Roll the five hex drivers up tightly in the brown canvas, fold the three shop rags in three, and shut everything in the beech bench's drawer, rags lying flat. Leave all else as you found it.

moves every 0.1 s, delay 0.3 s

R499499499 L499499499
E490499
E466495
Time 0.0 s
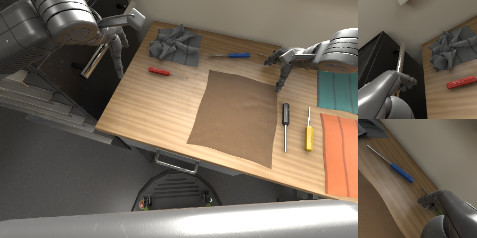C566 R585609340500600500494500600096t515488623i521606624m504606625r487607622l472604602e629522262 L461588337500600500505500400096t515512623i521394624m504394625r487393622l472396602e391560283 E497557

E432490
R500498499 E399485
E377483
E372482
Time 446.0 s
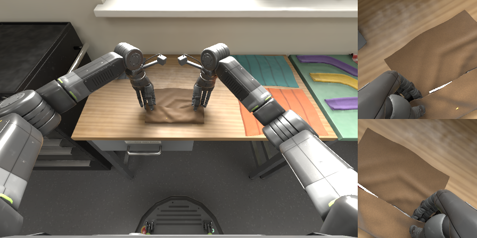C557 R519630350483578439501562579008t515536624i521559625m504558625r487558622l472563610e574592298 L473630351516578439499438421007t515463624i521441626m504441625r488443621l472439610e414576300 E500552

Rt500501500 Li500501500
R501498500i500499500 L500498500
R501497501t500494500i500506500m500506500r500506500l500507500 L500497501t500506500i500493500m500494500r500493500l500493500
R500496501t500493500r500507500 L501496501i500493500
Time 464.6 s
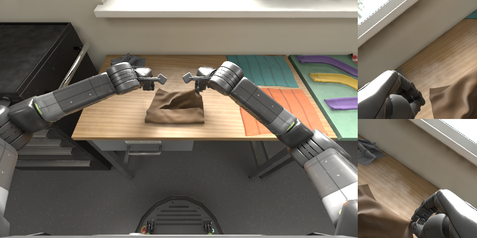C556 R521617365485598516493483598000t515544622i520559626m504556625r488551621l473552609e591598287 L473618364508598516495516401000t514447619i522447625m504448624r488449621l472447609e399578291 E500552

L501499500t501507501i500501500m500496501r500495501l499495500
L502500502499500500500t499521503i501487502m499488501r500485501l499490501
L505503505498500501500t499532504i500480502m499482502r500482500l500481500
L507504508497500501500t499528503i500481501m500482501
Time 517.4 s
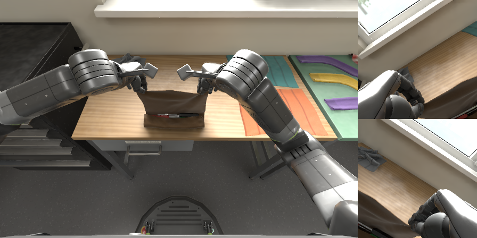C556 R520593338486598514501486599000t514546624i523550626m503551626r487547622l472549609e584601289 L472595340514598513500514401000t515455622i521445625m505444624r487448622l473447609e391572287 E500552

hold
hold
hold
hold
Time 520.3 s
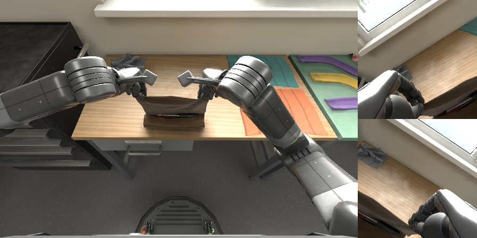C556 R520595332486598511501489599000t514546624i523550626m503551626r487547622l472549609e584603287 L472596334514598511500511401000t515455622i521445625m505444624r487448622l473447609e390571286 E500552

R501506487 L501505487498500500500
R501506487498500500500 L501506487498500501500
R501507487 L501506487498500501500
R500507488498500500500 L501507487498500500500
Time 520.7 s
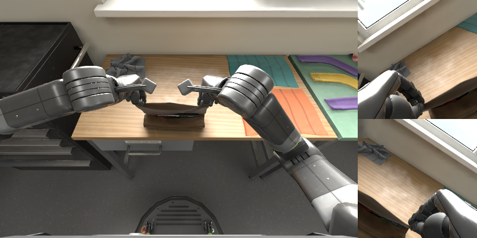C556 R520597327486599509500491600000t514546624i523550626m503551627r487547622l472549609e584605285 L472598329514599509500509400000t515455622i521445625m505444624r487448622l473447609e389572285 E500552

R500508488498500500500 L500508488
R500508489498500500500 L500508488498500500500
R501509489498500500500 L500508488
R501509490498500500500 L500509489498500500500
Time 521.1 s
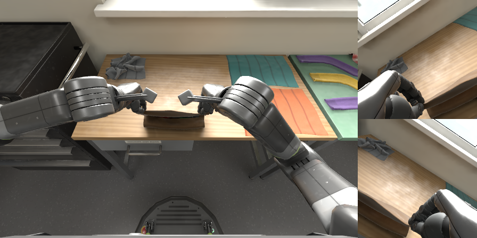C556 R520601322485599507500493600000t514546624i523550626m503551627r487547622l472549609e584607282 L472601323514599507500507400000t515455622i521445625m505444624r487448622l473447609e389574284 E500552

R500509490e505502493 L500509490
R500509491499500500500 L501508491498500500500
R501509492498500500500 L501509491
R501509493498500500500 L501509492
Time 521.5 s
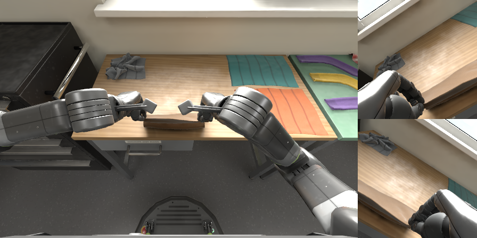C556 R520605318485599504500496600000t514546624i523550626m503551627r487547622l472549609e586609279 L472606319514599504500504400000t515455622i521445625m505444624r487448622l473447609e388576282 E500552

R500508493 L500509493499500501500
R500508494499500500500 L500508494498500500500
R501508495498500500500 L500507494
R501507496 L500507495499500500500
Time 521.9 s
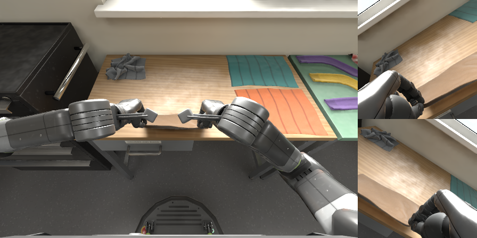C556 R520609315486599502500498600000t514546624i523550626m503551627r487547622l472549609e587611277 L472609316514599503500503400000t515455622i521445625m505444624r487448622l473447609e388578281 E500552

R500506496499500500500 L501506496
R500504497i496486494 L501503498
hold
hold
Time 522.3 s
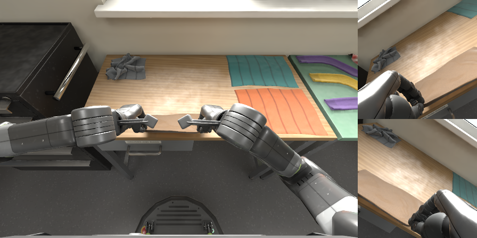C556 R520612313486599500500500600000t514546624i523550626m503551627r487547622l472549609e588612274 L472613314514599500500500400000t515455622i521445625m505444624r487448622l473447609e387580279 E500552

hold
hold
Rm502490495
hold
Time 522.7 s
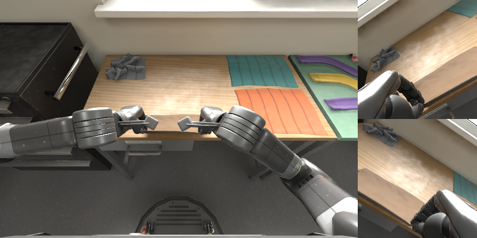C556 R520613313485599500500500600000t511546624i518552626m503552627r487547622l472549609e588613273 L472614314514599500500500400000t515455622i521445625m505444624r487448622l473447609e388580279 E500552

hold
hold
hold
hold
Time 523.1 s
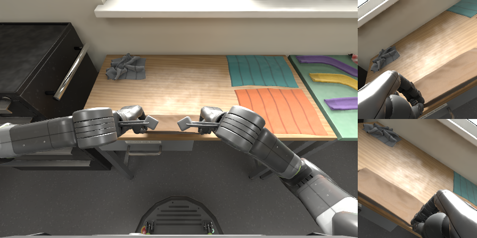C556 R520613313486599500500500600000t511546624i518552626m504553628r487547622l472549609e588613273 L472613314514599500500500400000t515455622i521445625m505444624r487448622l473447609e388580279 E500552

hold
hold
hold
hold
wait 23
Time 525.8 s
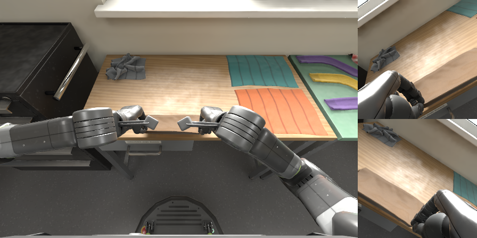C556 R520613313486599500500500600000t510545624i517551626m504553628r487547622l472549609e588613273 L472613314514599500500500400000t515455622i521445625m505444624r487448622l473447609e388580279 E500552

hold
R501502498 L500503498
R501506496500500499500 L500506496499500500500e499500499
R501509495 L500509495e499501498
R500510495 L500509496
R500511496 L500511496
R501512496 L500512496
R501513496 L500512496
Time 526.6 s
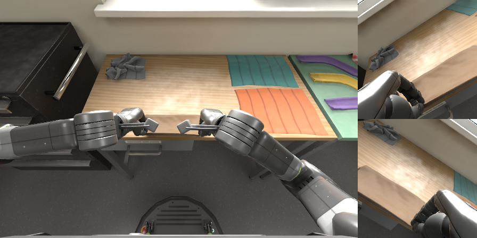C556 R520615311486599500500500600000t510545624i517551626m504553628r487547622l472549609e589613271 L472616313514599499500500400000t515455622i521445625m505444624r487448622l473447609e387580279 E500552

R501513497 L500513497
R501513497 L500513498
R501513498 L500513498
R501513499 L499512498
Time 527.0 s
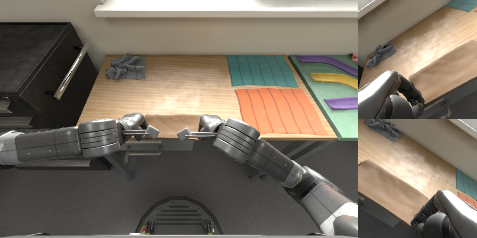C556 R520621310487599500500500600000t510545624i517551626m504553628r487547622l472549609e592615266 L472622311514599499500499400000t515455622i521445625m505444624r487448622l473447609e387584276 E500552

R501513500 L499512499
R501512500 L500511500
R500511500 L500510501
R501509501 L500509500
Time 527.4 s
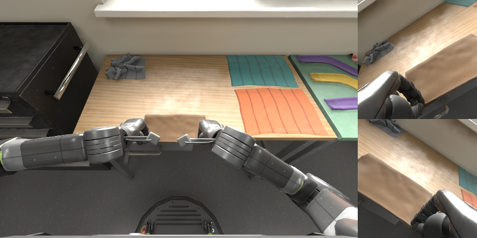C556 R520627309486599500500500600000t510545624i517551626m504553628r487547622l472549609e594616262 L472627310514599499500499400000t515455622i521445625m505444624r487448622l473447609e386586274 E500552

R501507501 L500507501
R501505500 L500504501
L500501500
hold
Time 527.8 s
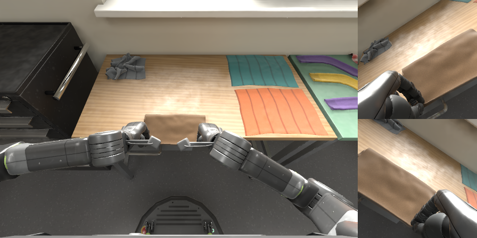C556 R520632309486599500500500600000t510545624i517551626m504553628r487547622l472549609e595617260 L472632310514599499500499400000t515455622i521445625m505444624r487448622l473447609e387588272 E500552

hold
Li499510496
Rt506512495i503492497m500494496r500505500l499504500 Lt502495498i500505498m500499500r500496500l499496500
Rt505495499i503503499m500506497r500510500l499510501 Lt501508501i500495500m499493501r500489500l499492500
Rt504484501i502515500m500514500r499518500l500516500 Lt500517502i500489500m499489501r500485500l499487500
Rt504481501i501516501m501514499r501513500l501515500 Lt500519503i500488500l500490500
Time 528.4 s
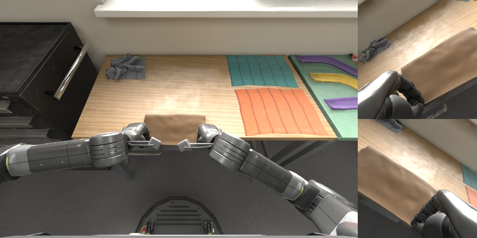C556 R520633309486599500500500600000t510545624i517551626m504553628r487547622l472549609e595617259 L472633311514599499500500400000t515455622i521445625m505444624r487448622l473447609e387588272 E500552

R500499500t502485501i500514500m501508499r501509500l501509499 Lt500512502r500494500l501492500
Rt500494500i500505500r500505500l501505499 Li500497500
Rt500499500r500503500 Lt500501500
Ri500499500
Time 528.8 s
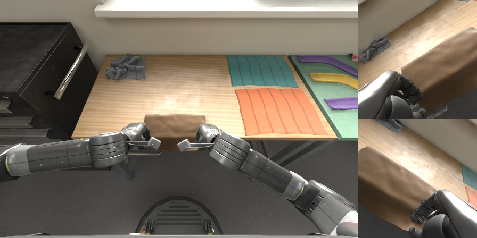C556 R520633309487599500500500600023t515529625i521565626m504567626r488564622l472567610e595617259 L472633311514599499500500400023t515472624i521434625m504434625r487433622l472433609e387588272 E500552

hold
hold
hold
hold
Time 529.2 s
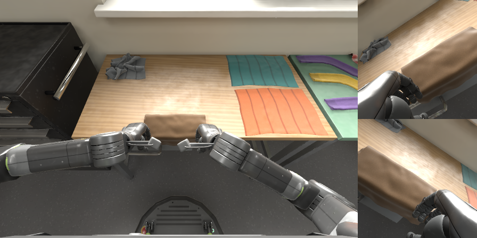C556 R520633309487599500500500600027t515526625i521568626m505568625r488568622l473570609e595617259 L472633311514599499500500400026t515474624i521432625m504433625r487432622l473431609e387588272 E500552

hold
hold
hold
hold
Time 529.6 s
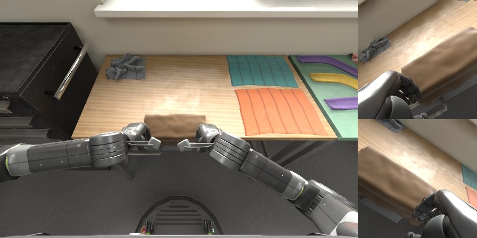C556 R520633309486599500500500600027t515526625i521568626m505568625r488568622l473570609e595617259 L472633311514599499500500400026t515474624i521432625m504433625r487432622l473431609e387588272 E500552

hold
hold
hold
hold
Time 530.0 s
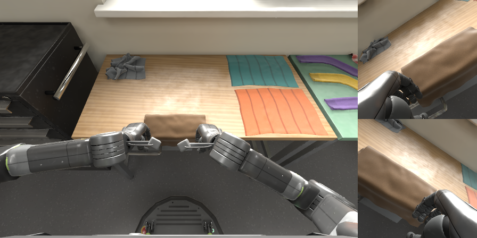C556 R520633309486599500500500600027t515526625i521568626m505568625r488568622l473570609e595617259 L472633311514599499500500400026t515474624i521432625m504433625r487432622l473431609e387588272 E500552

hold
hold
hold
hold
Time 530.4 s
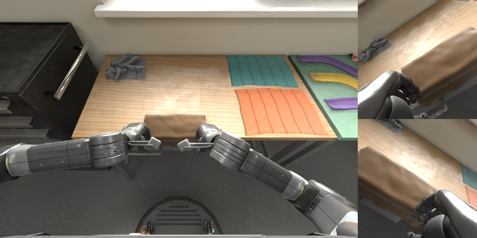C556 R520633309486599500500500600027t515526625i521568626m505568625r488568622l473570609e595617259 L472633311514599499500500400026t515474624i521432625m504433625r487432622l473431609e387588272 E500552

hold
hold
hold
hold
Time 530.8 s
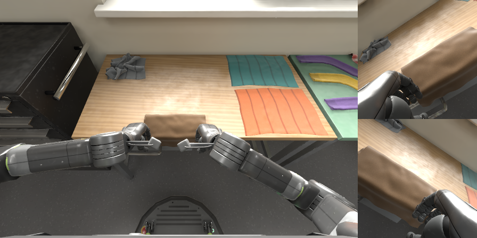C556 R520633309486599500500500600027t515526625i521568626m505568625r488568622l473570609e595617259 L472633311514599499500500400026t515474624i521432625m504433625r487432622l473431609e387588272 E500552

R500497501t500497500i500503500m499503500r500503500l500503500 L500498501t500503500i500497500m500496500r500496500l500496500
R500495502t500492500i500508500m499508500r500509500l500509500 L501495502t500509500i500491500m500490500r500490500l500490500
R499492505t500487500i500513500m500513500r500512500l500513500 L501492505t500514500i500486500m500486500r500486500l500486500e502494507
R499489507t500484500i500516500m500516500r500516500l500516500 L502489507t500517500i500484500m500484500r500484500l500484499e502493508
R498488510500500501500t500483500i500517500m500516500r500515500l500515498 L503487510t500514500i500486500m500486500r500486500
R498488513m500511500r500511500 L503488512501500500500t500509500r500492500
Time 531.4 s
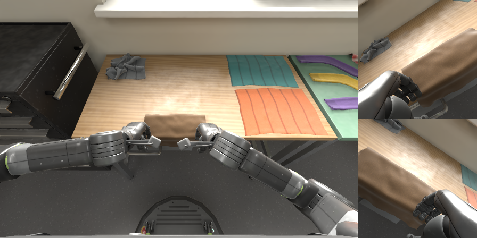C556 R520631311486599500500500600043t515518625i521576626m504576625r488576622l473579609e594617261 L472631312514599499500500400044t515482625i521423625m504423625r487423622l473420610e387587274 E500552

R498490516501500501500e498494512 L503490516501500499500
R499492518502500502500e500494511 L503492518501500498500l500499500
R499494519502500503500r500501500l500501500 L503494519502500498500
R499496520 L504496519502500498500l500498499
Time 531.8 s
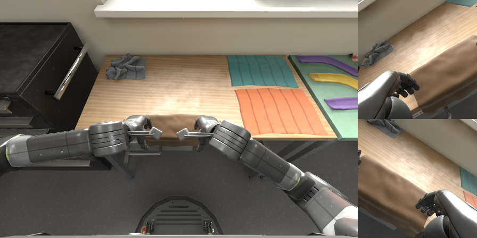C556 R519626316485599500500500600075t515502625i521592626m504592625r488592622l473593607e592615266 L473627317515599500500500400071t515496625i521410625m504410625r487410622l473410609e388585277 E500552

R498495520502500502500 L504495520502500497500
R498496520502500503500l500499501 L503496520502500497500
R498498518 L503498519
R499500517501500502500l500499500 L503499517501500499500
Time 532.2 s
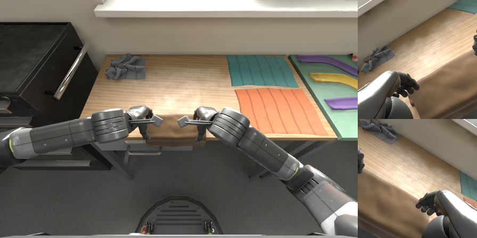C556 R518625323483598502500498600076t515501625i521592626m504592625r488593622l472594607e592614268 L474625324517598502500502400072t515497625i521410625m504409625r487410622l473410609e389584278 E500552

R499502516l500501500 L503501515501500499500
R500504515 L502504514501500499500e503499503
R500504512 L501505511e503499503
R500504509 L501504509
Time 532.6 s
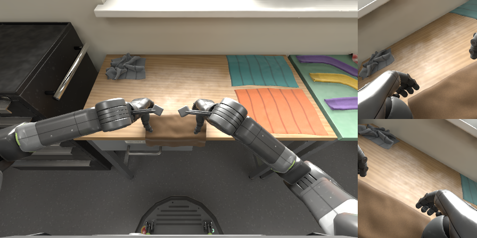C556 R517624331479598504500496600076t515501625i521592626m504592625r488593622l473592608e590613271 L476624332520598504500504400072t515497625i521410625m504409625r487410622l473411609e391584280 E500552

R499503506 L501502505
R500501503 L501501503
L501500501
hold
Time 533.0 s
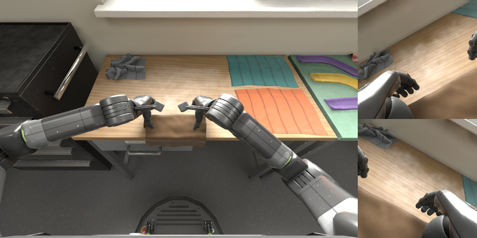C556 R517627336479598504500496600076t515501625i521592626m504592625r488593622l472594607e589613272 L476627337521598504500504400072t515497625i521410625m504409625r487410622l473411609e392584281 E500552

R500499500
hold
R500499499
R500500499 L500500499
R500501499 L500501499
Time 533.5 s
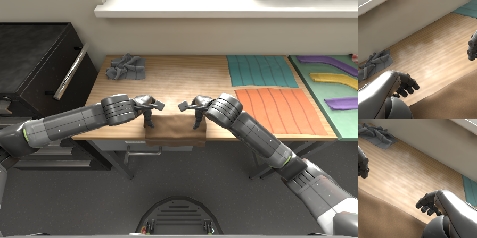C556 R517627337479598504500496600076t515501625i521592626m504592625r488593622l472594607e589613272 L476627338521598504500504400072t515497625i521410625m504409625r487410622l473411609e392584282 E500552

R500503499 L500503499
R501504499 L500504499
R501505499 L500505499
R501505499 L500505499
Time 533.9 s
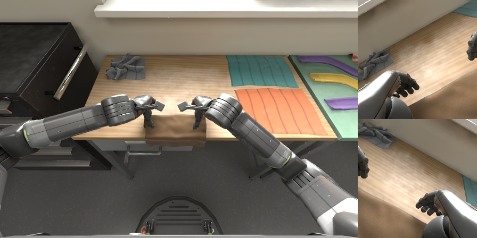C556 R517628337479598504500496600076t515501625i521592626m504592625r488593622l472594607e589613272 L476628338521598504500504400072t515497625i521410625m504409625r487410622l473411609e392585281 E500552

R500505499 L500505499
R500505499 L500505499
R500505499 L500505499
R501505499 L501505500
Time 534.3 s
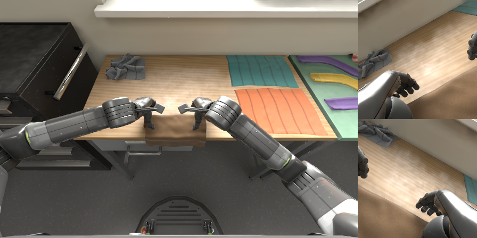C556 R517630337479598504500496600076t515501625i521592626m504592625r488593622l472594607e589613271 L476630338521598504500504400072t515497625i521410625m504409625r487410622l473411609e392586281 E500552

R501505499 L501505500
R500505499 L500505499
R500505499 L500504499
R500504499 L500503499
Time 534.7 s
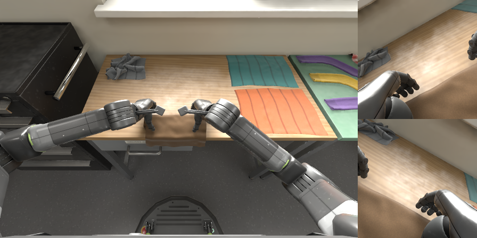C556 R517633337479598504500496600076t515501625i521592626m504592625r488593622l472594607e590614270 L476633338521598504500504400072t515497625i521410625m504409625r487410622l473411609e393587280 E500552

L500502499
hold
R501500499
hold
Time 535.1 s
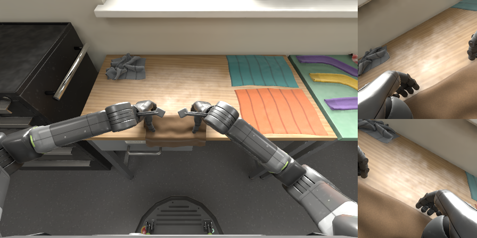C556 R517635337479598504500496600076t515501625i521592626m504592625r488593622l472594607e590615269 L476635338521598504500504400072t515497625i521410625m504409625r487410622l473411609e393588280 E500552

hold
hold
Rt499500499
hold
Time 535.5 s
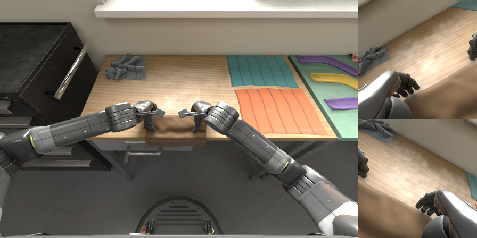C556 R517635337479598504500496600076t515501625i521592626m504592625r488593622l472594607e590615269 L476635338521598504500504400072t515497625i521410625m504409625r487410622l473411609e393588280 E500552

hold
hold
Rt500501501i500499500m500499500r500499500l500499500 Lt500499500i500502500m500501500r500503500l499500500
Lt500494500i500504500m500502500r500506500l499503500
Rt500502501i500501500m501500500r500497500l500498501 Lt500497500i500503500m500504500r500502500l499499500
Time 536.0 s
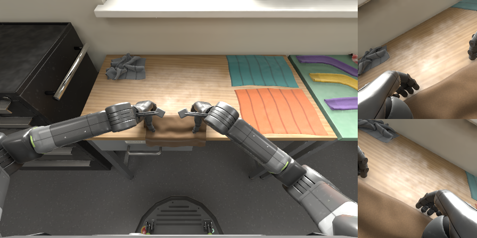C556 R517635337479598504500496600076t515501624i521592626m504592625r488593622l472594607e590615269 L476635338521598504500504400072t515497625i521410625m504409625r487410622l473411609e393588280 E500552

Rt500507500i500499500m500499500r500496500l500496502 Lt500496500i500503500m500502500r500504500l500501499
Rt500501500m500498500r500499500l500498501 Lt500499500i500501500m500502500r500499500l500496499
Rt500501500i500499500m500499500r500497500l500497501 Ll500497499
Rt500505500i500497500m500497500r500496500l500497500 Lt499500500i500499500
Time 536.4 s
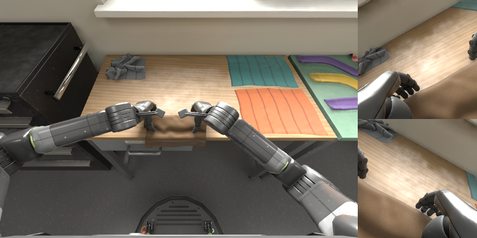C556 R517635337479598504500496600075t515502625i521592626m504592625r488590622l472593608e590615269 L476635338521598504500504400066t515494625i521413625m504412625r487414622l473414610e393588280 E500552

Rt500499500i500501500m499500500r500500499l500501500
Rt500504500i500499500m500498500r500498500l500499500 Lt500499500i500502500r500504500l500502500
Rt499500500i500499500r500501500l500501500 Lt500494500i500504500m500502500r500506500l499504499
Rt500501500i500500499m500499500r500498500l500498500 Lt500499500i500501500m500501500r500502500l499500499
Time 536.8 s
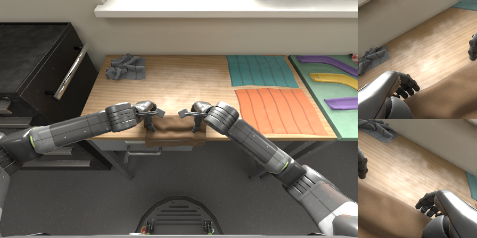C556 R517635337479598504500496600068t515506625i521590626m504589625r488587622l472589609e590615269 L476635338521598504500504400065t515494625i521413625m504413625r487413622l473413610e393588280 E500552

Rt500506500i500498500m500498500r500498500l500498500 Lt500495500i500503500m500502500r500504500l499502498
Rt500502500i500497500m500497500r500499500l500499500 Lt499498500i500501500m500502500r500499500l500497499
Rm500499500r500497500l500497500 Lt500497500i500502500m500501500r500503500l500502500
Rt500505500i500495500m500498500r500496500l500496500 Lt499500500i500499500m500501500r500498500l500498500
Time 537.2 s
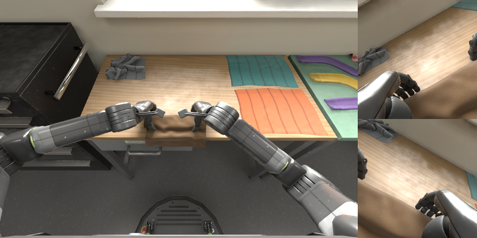C556 R517635337479598504500496600066t515508625i521590625m504588625r488586622l472587609e590615269 L476635338521598504500504400060t516491625i521416625m504415625r487418622l472417609e393588280 E500552

Rt500506500m500498500 Ll500498500
Rt500506500i500496500m500497500r500497500l500498500 Lt500498500i500501500r500502500l500502500
Rt500506500i500497500m500497500r500497500l500498500 Lt500494500i500504500m500501500r500505500l500505500
Ri500497500m500497500r500496500l500498500 Lt500492500i500505500m500502500
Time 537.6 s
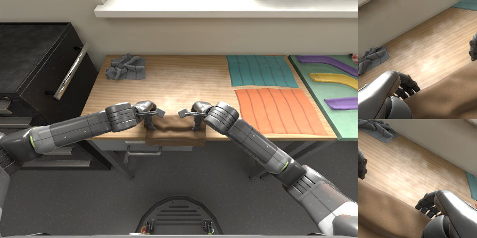C556 R517635337479598504500496600059t516511625i521584625m504585625r488583622l472583609e590615269 L476635338521598504500504400058t515490625i521417625m504416625r487417622l472415609e393588280 E500552

Ri500497500l500498500 Lt500499500i500501500m500501500r500500499l501500500
Rt500504500i500498500r500497500l500498500 Lt500495499i500503500m500503500r500503500l500503500
Rt500503500r500497500 Lt500497499
Rt500506499i500497500m500498500 Lt500494500i500504500m500503500r500504500l500504500
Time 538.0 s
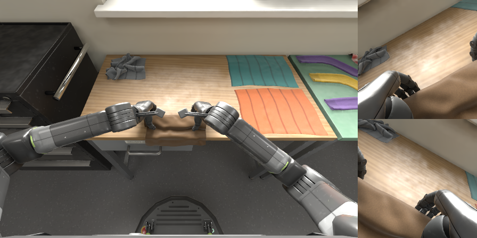C556 R517635337479598504500496600056t516512625i521583625m504583626r488580622l472581609e590615269 L476635338521598504500504400051t516485625i521420625m504418625r487422622l472420609e393588280 E500552

Rt500507499 Lt500497500m500503500r500503500l500503500
Rt500508499i500496500m500497500r500497500l500499500 Lt500495500i500504500m500503500r500503500
Rm500497499 Lm500503500r500503500l500502500
Lt500495499i500505499r500503500l500502500
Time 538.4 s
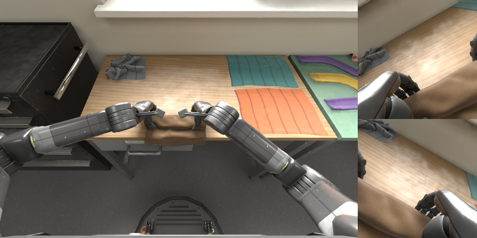C556 R517635337479598504500496600055t516512625i521582626m504582626r487580622l472580609e590615269 L476635338521598504500504400044t516481624i521423625m504421625r487425622l472424609e393588280 E500552

R500500499m500497499r500497500l500499500 Li500504500m500502500r500503500l500503500
Lt500495499i500505499m500502499
Rt500507499i500496499m500497500r500497500l500498500 Lt500495500i500504500m500502500r500502500l500502500
L501499499m500502500
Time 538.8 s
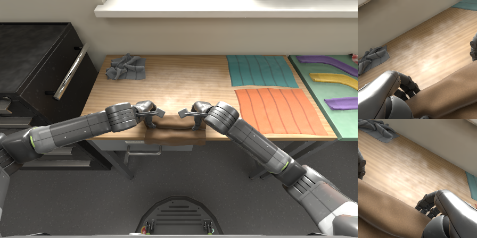C556 R517635337479598504500496600051t516515624i521581626m504580625r487577622l472579609e590615269 L476635338521598504500504400038t516478624i521426625m504424625r487429622l472427609e393588280 E500552

Ri500496500m500498500r500497500l500498500 Li500503500m500502500r500502500l500502500
Rt500506500i500496500m500498500r500497500l500498500 Lt499498500m500502500r500502500l500502500
Rm500498500 Lt499499500r500503500l500502500
Ri500496500m500498500r500498500l501498500 Ll500502500
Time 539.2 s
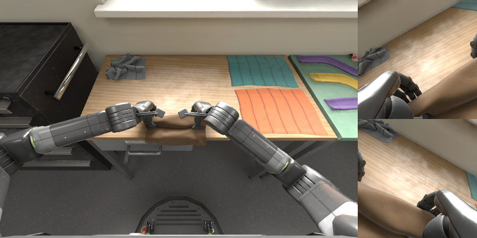C556 R517635337479598504500496600045t516518624i521578625m504577625r487575622l472577609e590615269 L476635338521598504500505400034t516476624i521428625m504426625r487430622l472428609e393588280 E500552

Rt500506499i500496500m500498500 Lt500499500
Ri500495500m500498500r500498500l500498500
Rt500507499 Lt500499500
hold
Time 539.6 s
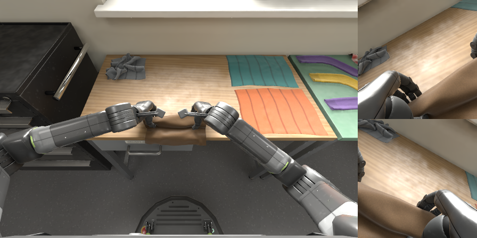C556 R517635337479598504500496600043t515519624i521577625m504576625r487572622l473574609e590615269 L476635337521598504500505400033t515477624i521429625m504428625r487432622l472431609e393588280 E500552

Li500501500
Rt500506500 Lt500499500
hold
Rt500505500r500499500l500499500
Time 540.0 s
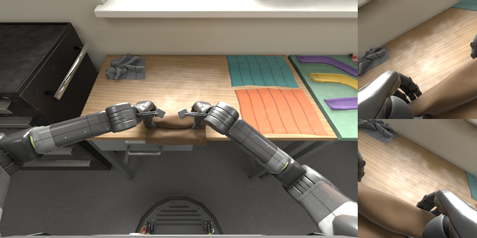C556 R517635337479598504500496600043t515519624i521577625m504575625r487571622l472573609e590615269 L476635337521598504500505400034t515477624i521429625m504428625r487433622l472431609e393588280 E500552

Rt500504499i500497499 Lr500502500
Rt500503500i500497500 Lt500499500l500501500
Ri500498500
Rt500502500i500499500
